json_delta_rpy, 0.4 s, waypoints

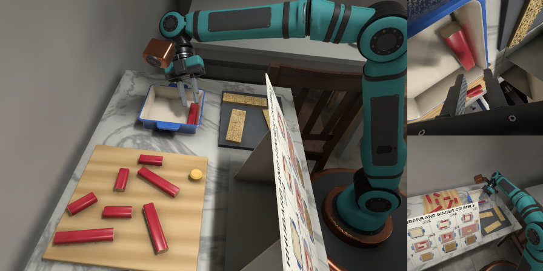R 748 48 66, -34 70 -62, -91 -8 41, 27. Base. Camera 646 742 606, 6 -72 -69, -99 -15 7

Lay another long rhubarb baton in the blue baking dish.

{"arm": {"position": {"x": -42.0, "y": 10.4, "z": 31.5}, "rotation": {"roll": -6.5, "pitch": -11.0, "yaw": 11.1}, "grip": 0.36}}
